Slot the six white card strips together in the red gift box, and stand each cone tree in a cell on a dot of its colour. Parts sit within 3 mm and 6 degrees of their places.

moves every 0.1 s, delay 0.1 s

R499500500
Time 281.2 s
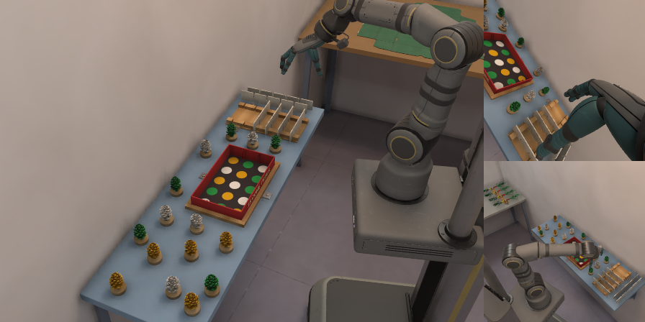C541 R540684557500600500401500514081t513490603i518589604m503590605e612630493

B501504497
B504514489
B508528478
B512541467
B515552459
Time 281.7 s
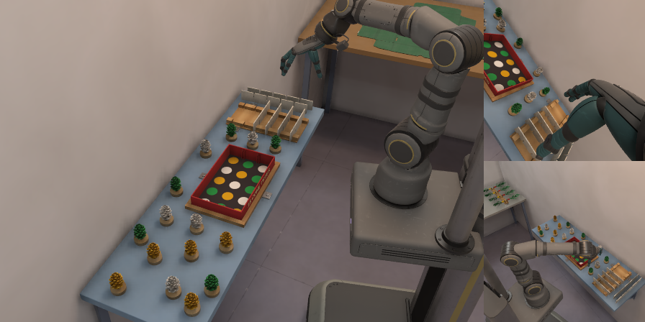C541 R539684552500600500402500520081t513490603i518589604m503590605e608630484

B518558454
B519561452
B519561452
B517557455
R500500501 B515548461
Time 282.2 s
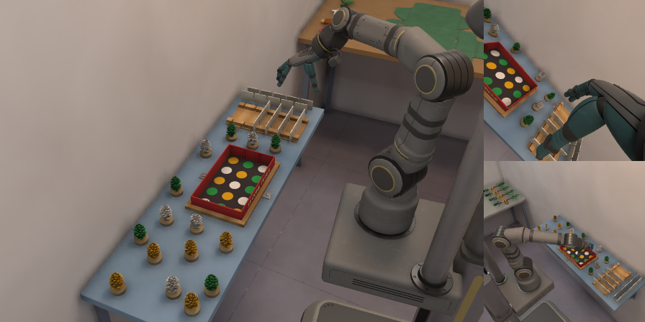C541 R535683535500600500407500536081t513490603i518589604m503590605e591630458

B511537470
B507524481
B503510492
hold
hold
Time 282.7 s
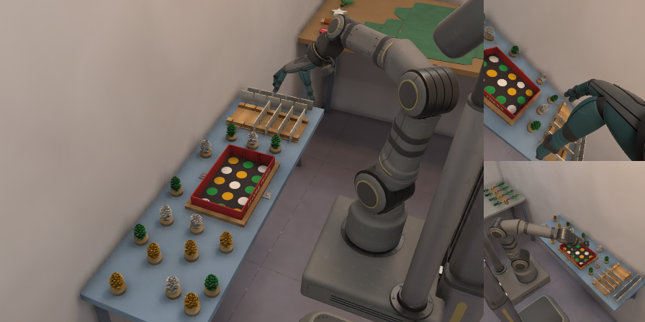C541 R533684531500600500409500541081t513490603i518589604m503590605e584630449

hold
hold
hold
hold
hold
R499505501e500505500
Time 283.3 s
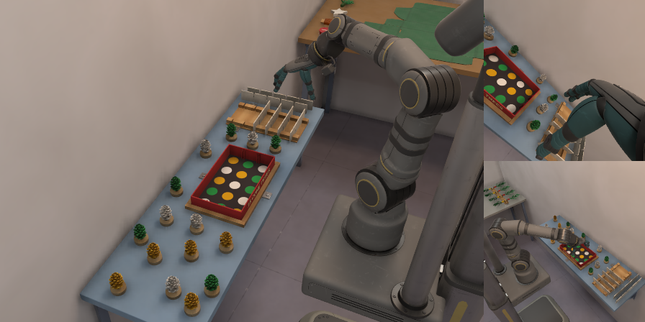C541 R533684531500600500409500541081t513490603i518589604m503590605e584630449

R499512501e500512500
R499522500e500520500
R500529500e500525500
R500532500e500527500
R500530501e500527500
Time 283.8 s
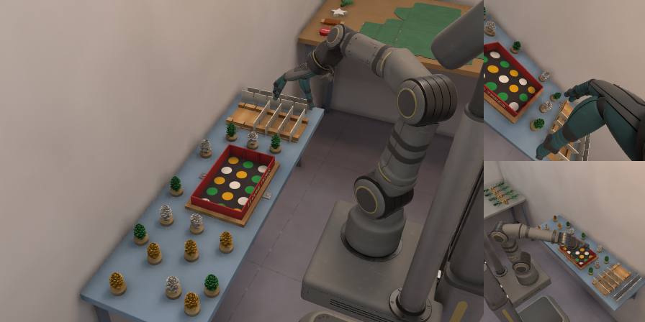C541 R533692531500600500409500541081t513490603i518589604m503590605e584638449

R499528501e500527500
R499527501e500527500
R499527501e500527500
R500526501e500527500
R500525501e500527500
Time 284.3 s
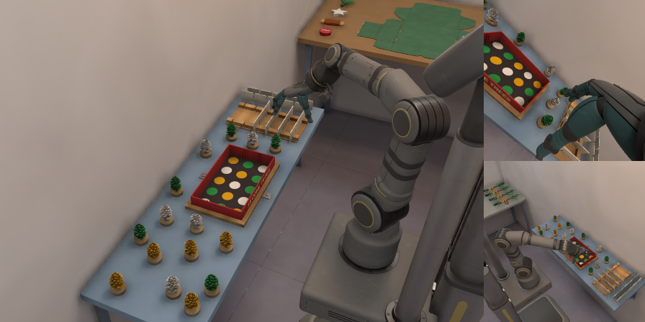C541 R533704531500600500409500541081t513490603i518589604m503590605e584649450

R500521500e500527499
R499514500e500521499
hold
hold
hold
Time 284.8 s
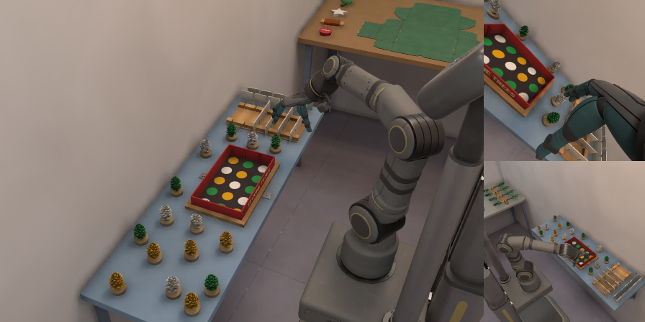C541 R533710531500600500409500541081t513490603i518589604m503590605e584657449

R500500501500501500500
R500497505502507501500t500506501i500494501m500494500
R501493509505514502500t500511501i500489501m500488500
R501491517507519503500t500511501i500488501m500488500
R502492524508521503500t500512500i500489500m500488500
R503496533508521503500t500511500i500489500m500488500
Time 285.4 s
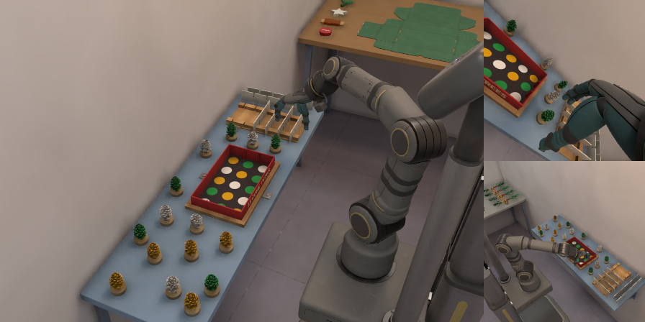C541 R533708534498600506416495555065t513500605i518577606m503578605e585657447

R503499539508521503500t500512500i500489500m500488500
R503500544508522503500t500513500i500489500m500488500
R503500546508522503500t500511500i500488500m500488500
R504500547508522503500t500510500i500487500m500488500
R504500547508521503500t500510500i500494500m500495500
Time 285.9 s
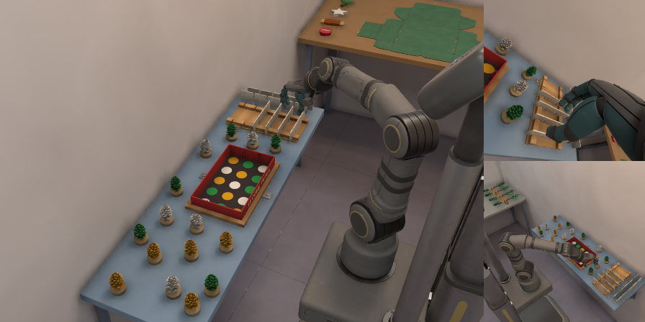C541 R535707551497598517438485577031t513517605i518560606m503560605e580656453

R503501547508521503500t500503500i500494500m500494500
R503501547508521503500t500504500
R503503547508522503500t500503499i500496499m500498499
R504505547508522503500t501513496i500491497m500496498
R503508547508522503500t500502500i500499500m500499500
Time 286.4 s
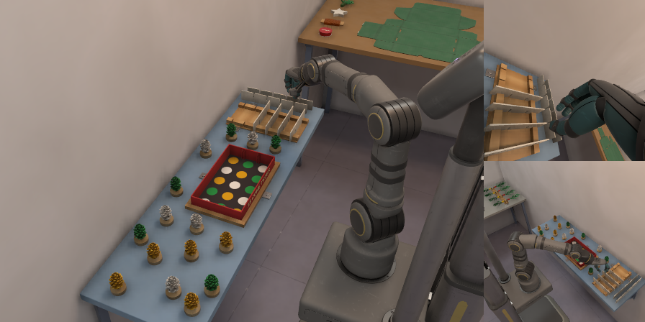C541 R536707571500596528465474590015t513525604i518552605m503553605e574657464

R503510546508522503500t501507499i500496499m500497500
R503515544509522503500t501510497i499494498m500496499
R502520541509522502500t500497501i500503501m500501501
R502525535509521502500m500502501
R501528529509522502500m500503501
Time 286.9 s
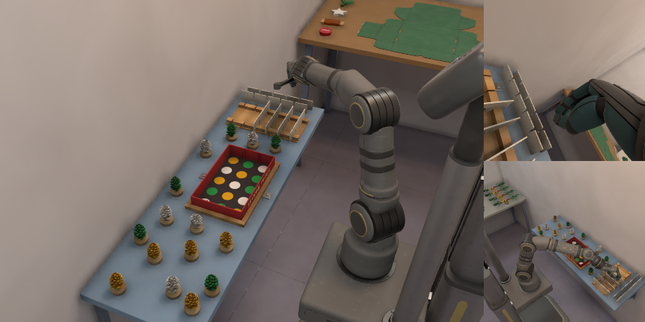C541 R538713590507593537495463593004t513533603i517548604m503550605e566661479

R501528520509522503500
R500527513509522503500i500501500
R499523507508522503500
R499518503508520503500
R499512501506515502500
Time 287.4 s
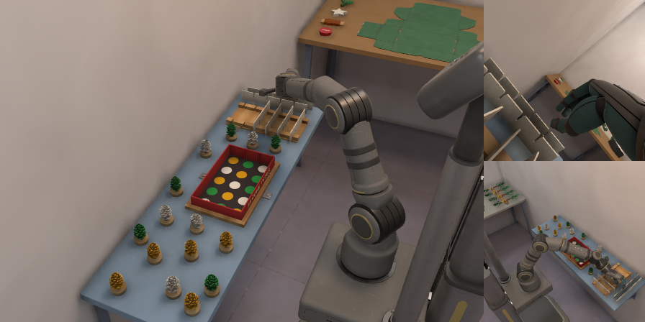C541 R538724597516588544525453585014t513526605i518552606m503552605e555668486

hold
hold
hold
hold
R498508500
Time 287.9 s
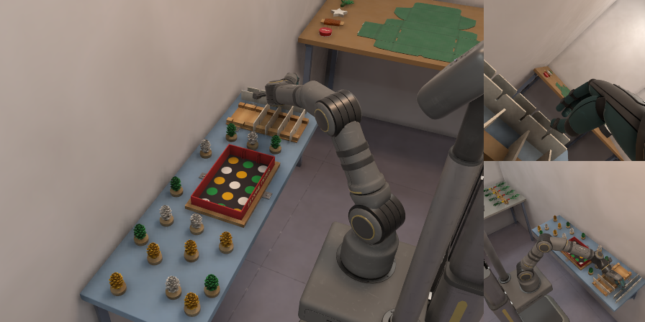C541 R538726597519587546534450580014t513526605i518552606m503552605e553669487

R497517501
R497524501
R498525501
R499521500
R500516499t500503500i500496500m500497500
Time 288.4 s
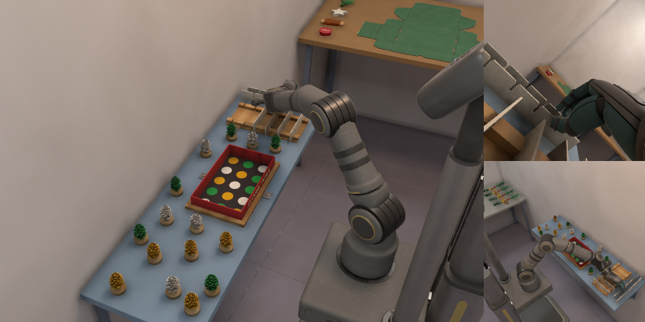C541 R538735597519587546534450580014t513526605i518552606m503552605e550672489

R500509500t500505500i500494500m500495500
R500505500t500505500i500494500m500495500
Rt500505500i500494500m500495500
Rt500505500i500494500m500495500
Rt500505500m500495500
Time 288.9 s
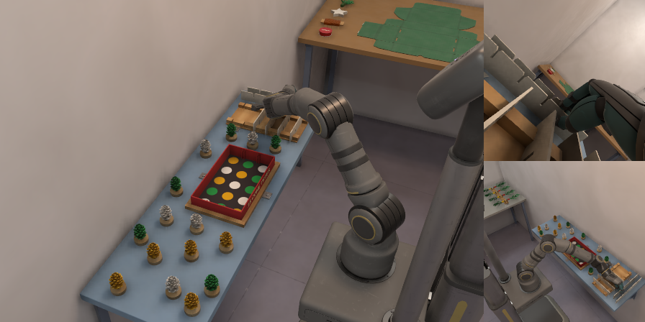C541 R538737597519587546534450580001t513532605i518545606m503546606e549673490

Rt500503499i500496499m500499500
Rt501508496i499494497m500499498
Rt501513494i499492496m500498497
Rt501514494i499492496m500497498
hold
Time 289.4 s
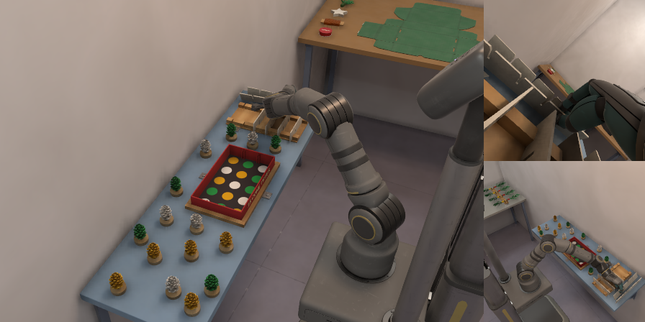C541 R538737597519587546534450580000t513534604i518543605m503545604e549673490

Ri499491497
hold
R500495500m501496498
R500487500
R499475499500499500500
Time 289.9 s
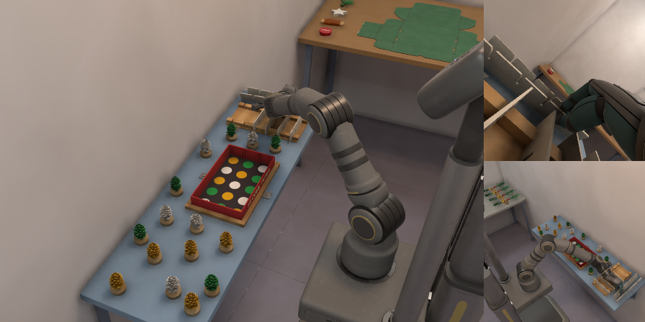C541 R538736597519587546534450580000t513534604i517543606m504545605e549673489

R498463497499498500500
R494456490498493499500
R489455481497487498500
R483461470495481497500
R479469462495479497500
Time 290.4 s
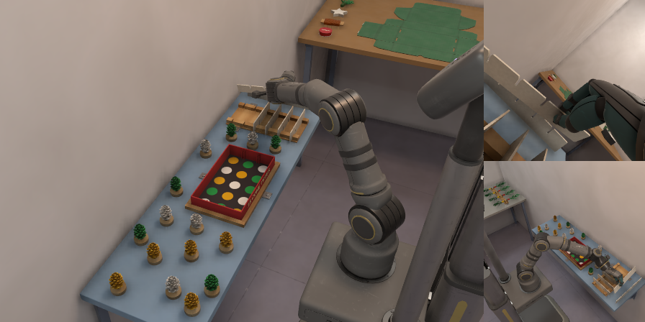C541 R534720592515588545523452585000t513534604i517543606m504545605e557665481

R476477456494478497500
R473484453494477498500
R472490452494477497500
R472494452494477497500
R472497452494477497500
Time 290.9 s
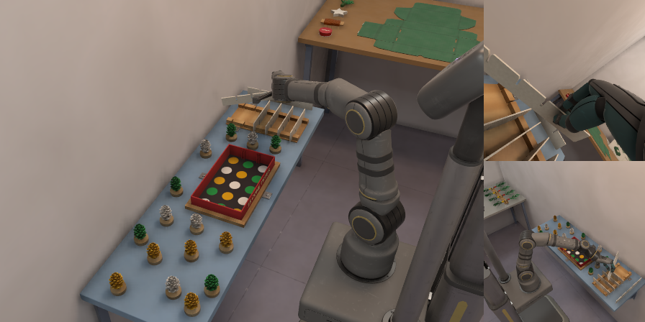C541 R523713573505591542492459591000t513534604i517543606m504545605e568658467

R472499451494477497500
R472500451494478497500
R472500451494478497500
R472500452494477498500
R472500452494477498500
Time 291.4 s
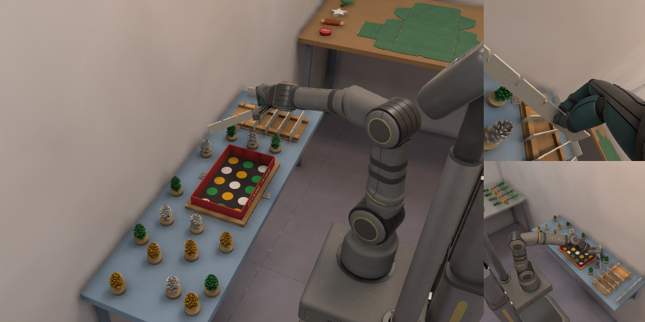C541 R510713550495594533458468585000t513534604i517543606m504545605e577656458

R471500452494477497500
R471501452494477497500
R472503453494477497500
R473506456493477497500
R476511461493477497500t503512496i500491496
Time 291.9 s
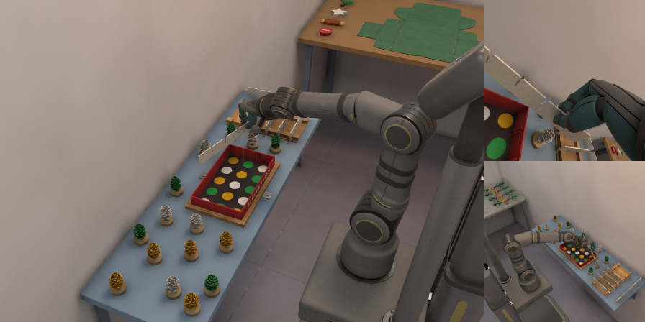C541 R500714531490597524433476570000t513534604i517543606m504545605e583656455

R480516468493477497500
R486519478494477497500
R492519487494477497500
R496515495496481498500
R498509499497488499500
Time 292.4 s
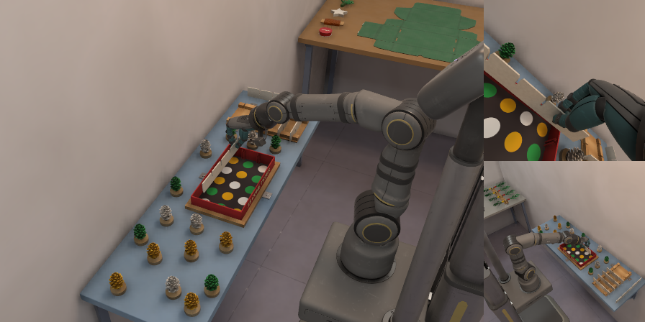C541 R494721522489599512413484547000t513533604i518543605m504545605e583656460

R499503500
hold
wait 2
R500501501
R500504501500501500500
R500506501
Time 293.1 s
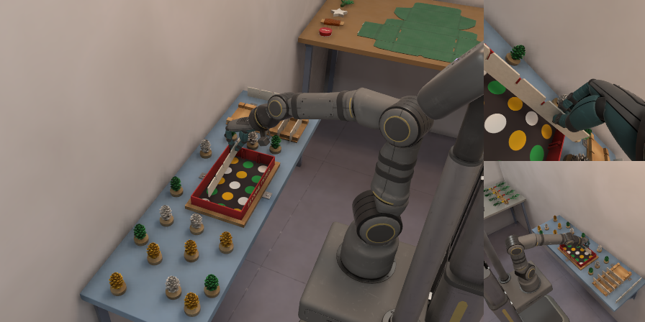C541 R494722522488599510411485543000t513533604i518543605m504545605e582656461

R500507501499501500500
R500507501499501500500
R500507501t502513495m499497499
R500507501
R499507500
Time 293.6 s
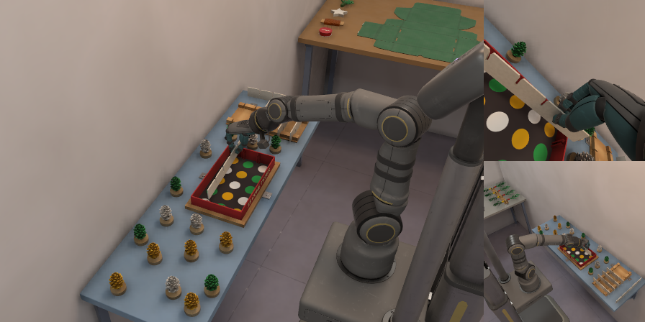C541 R494725522489599510412485545000t513533604i518543605m503545605e581656461

R499508500
R499507500
R499505499
R499504499499500501500
R500504500498500501500
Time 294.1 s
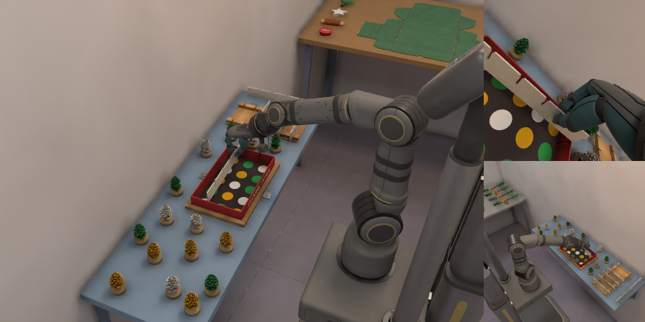C541 R494727521489599510412485545000t513533604i518543605m503545605e580656462

R500506501497500502500
R500507502496500502500
R500507502496500502500
R501506502497500501500
R501506502
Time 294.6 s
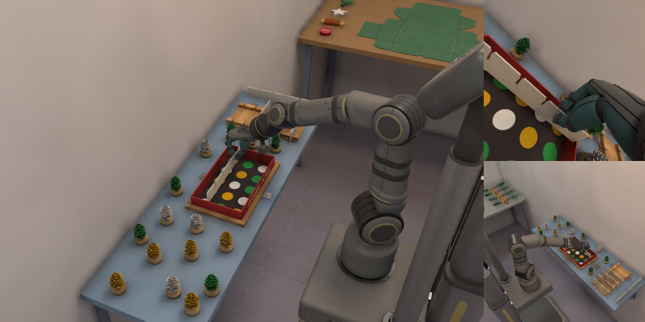C541 R494730521486599505412485546000t513533604i518543605m503545605e579656463

R500507502
R500507501
R500507501
R500507501
R500508501
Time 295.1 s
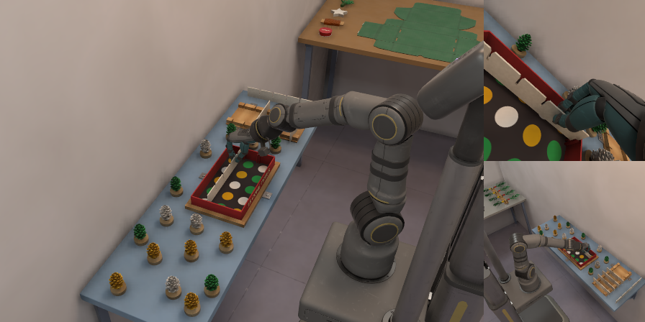C541 R494733522486599505412485546000t513533604i518543605m503545605e577656463

R499508500
R500507500
R499507500
R500506500t501508497i499495498m500498499
Rt500501500i500499500m500499500
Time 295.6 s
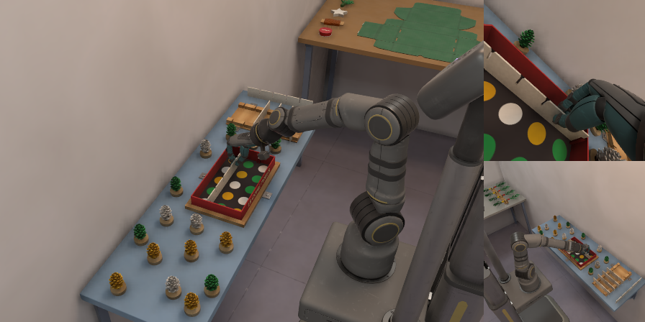C541 R494736522486599505412485546000t513533604i518543605m503545605e574656463

Rt500499500i500501500m500501500
Rt500498500i500501500m500502500
Rt500498500i500502500m500503500
Rt500497500i500503500m500503500
Rt500493500i500509499m500507500
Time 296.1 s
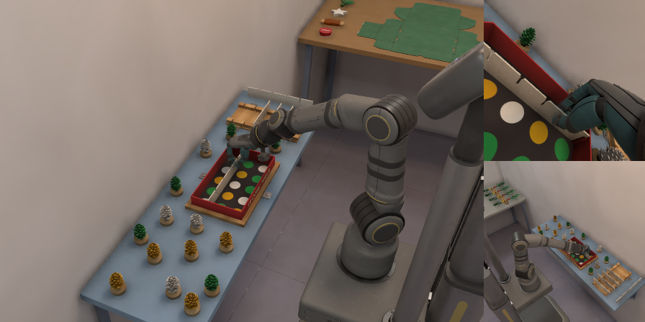C541 R494737522486599505412485546004t513530604i518546606m503548605e574656463

Rt500495500
Ri500506500
Rm501502500
Rt500499500
hold
hold
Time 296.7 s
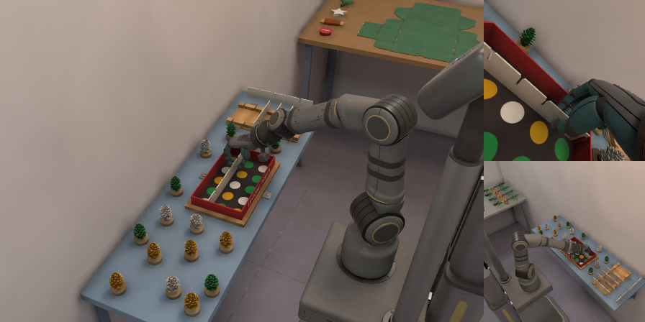C541 R494737522486599505412485546016t513525604i518554606m504554605e574656463

R499490500
R500480502499502500500
R505470509499509500500
R511468519499516499500
R519473532499521499500
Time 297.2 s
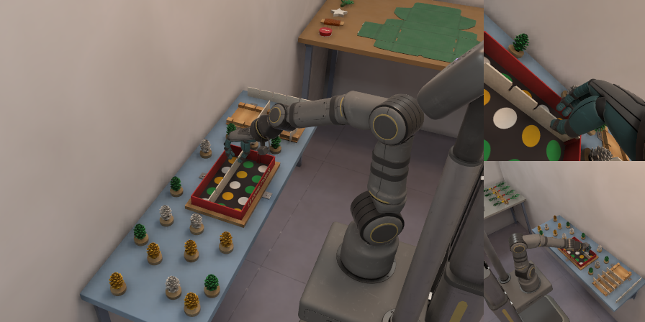C541 R495729524486599504416486552016t513525604i518554606m504554605e579656462

R525481542499523499500
R529490549499523499500
R530495552499523499500
R531499553499523499500
R531500553499524499500
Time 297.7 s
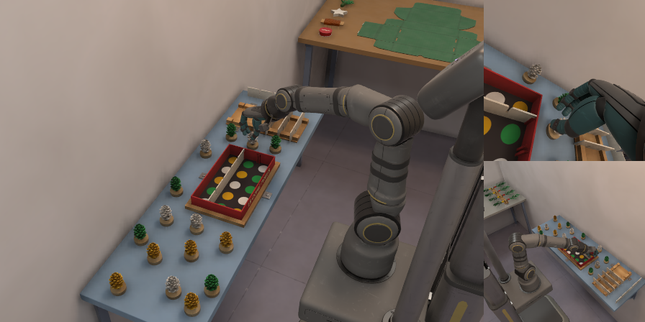C541 R507724543490599507437488577016t513525604i518554606m504554605e575656462

R531500553499524499500
R531500552499523498500
R531500552499523498500
R531500552500523499500
R531500553500523499500
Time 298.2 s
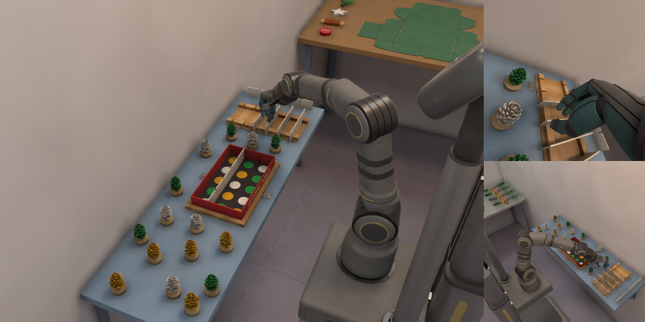C541 R521724567494600508469491595016t513525604i518554606m504554605e563659468

R531500553500523499500
R531500553499523499500
R531501552499523499500
R530500551499523499500
R529501549499523499500
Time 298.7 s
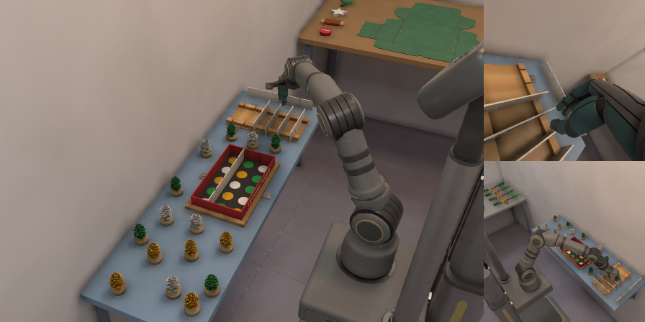C541 R533724587498600507499493600016t513525604i518554606m504554605e550667481

R526501545500523499500
R523502539500523499500
R518504530500523499500
R513507522499522499500
R507506512500516499500
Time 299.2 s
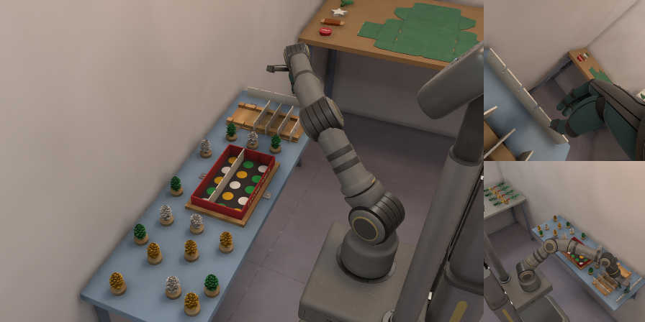C541 R543725603501600505534494594016t513525604i518554606m504554605e544681496

hold
hold
hold
hold
R499509500
R499518500
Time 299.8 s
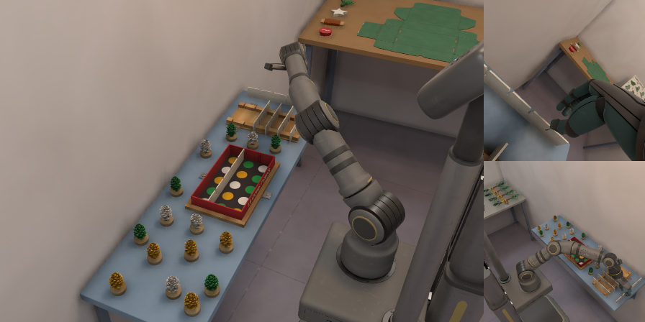C541 R543726603502600506539494592016t513525604i518554606m504554605e543684497

R499525500499500500500
R500525500
R500521500
R500516500t500503500i500496500m500498500
R499509500t500505500i500494500m500495500
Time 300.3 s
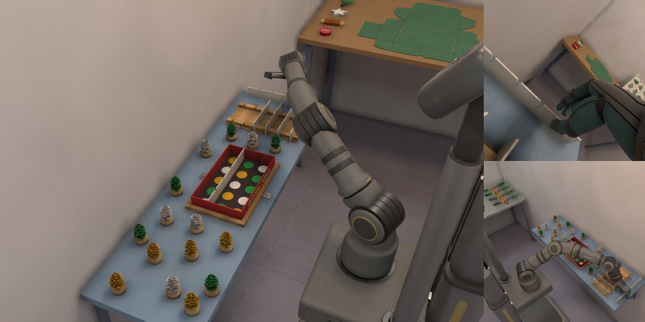C541 R543735603502600505539494592016t513525604i518554606m504554605e542686498

R500505500i500494500
Rt500505500i500494500m500495500
Rt500504500i500494500m500495500
Rt500504500i500494499m500495500
Rt500504500m500495500
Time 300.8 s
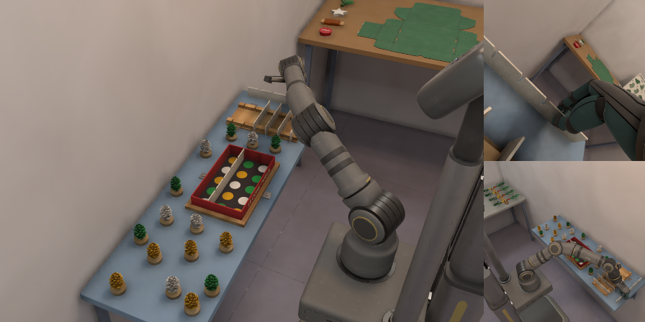C541 R543737603502600505539495592002t513531605i518545606m504547605e541686498

Rt500501500m500500499
Rt501506497i499495498m500500499
Rt501512495i499492497m500498498
Rt501514494i499491496m500496498
hold
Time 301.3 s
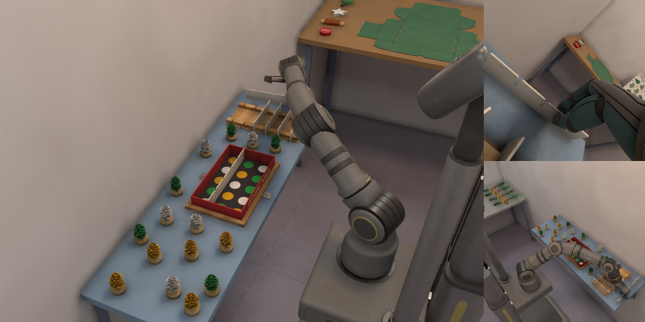C541 R543737603502600505539494592000t513533604i518543605m504545605e541686498

hold
R500491500t502512496
R499480499
R498466496500498500500
R495458490500495500500
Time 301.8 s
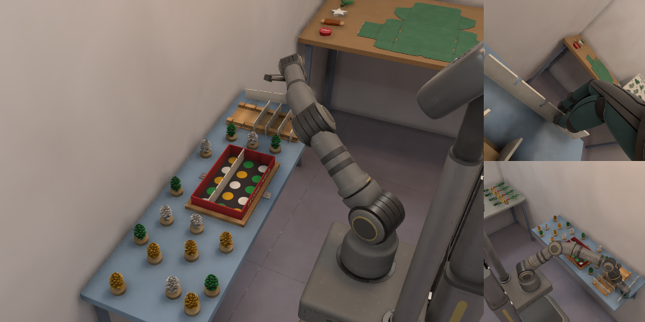C541 R543734603502600505539494592000t513533604i518543605m503545605e542685497

R489457477500488499500
R483462463500482499500
R479472451500478499500
R476482445500476499500
R474490442500476499500
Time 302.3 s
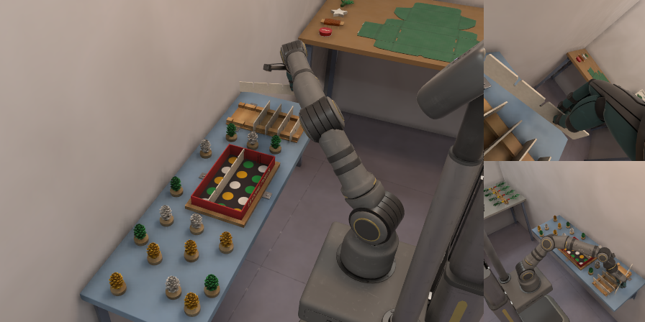C541 R537718591502600506519494598000t513533604i518543605m503545605e547670482

R473496441500476499500
R473499441499476499500
R474500441499476499500
R474500441499475499500
R474501441499475500500
